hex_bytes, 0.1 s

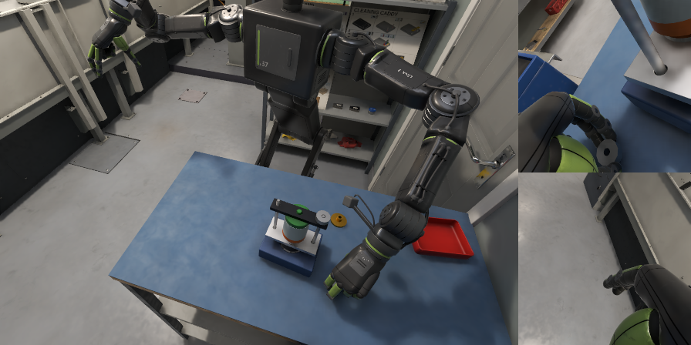R -436 368 773, 1 100 1, -84 1 -54, 96, tips 15 -12 123, 24 105 124, 6 106 125, -10 40 66, -21 39 60. L 205 621 209, 0 100 0, 77 0 64, 22, tips 15 -28 124, 24 -65 125, 6 -66 125, -10 -43 56, -22 -42 51. Base. Camera 639, 2 74 67, 100 -2 0

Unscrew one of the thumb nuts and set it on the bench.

800800800800800800000800800800800800800800800800800800800800800800800800800800800800C268008288008007D98008007D9800800800800800800800800800800
